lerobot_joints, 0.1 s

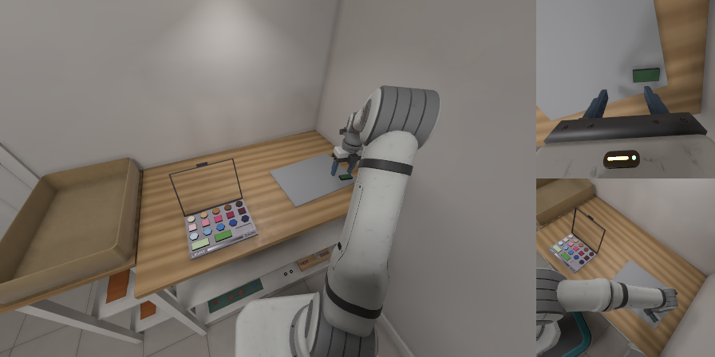R joints 24 32 90 1 57 -30, 590 -230 866, 0 1 -100, 10 -99 -1, 65. Torso joints 372. Base. Camera 6 142 1408, 72 -7 -69, -9 -100 0
{"j1.pos": 23.8, "j2.pos": 32.5, "j3.pos": 90.5, "j4.pos": 1.0, "j5.pos": 57.1, "j6.pos": -30.1, "grip.pos": 59, "t1.pos": 371.7, "forward.pos": 0.0, "left.pos": 0.0, "turn_left.pos": 0.0}

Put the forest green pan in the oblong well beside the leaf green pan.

{"j1.pos": 26.0, "j2.pos": 36.8, "j3.pos": 84.9, "j4.pos": 0.4, "j5.pos": 57.8, "j6.pos": -31.4, "grip.pos": 59, "t1.pos": 371.8, "forward.pos": 0.0, "left.pos": 0.1, "turn_left.pos": 0.0}
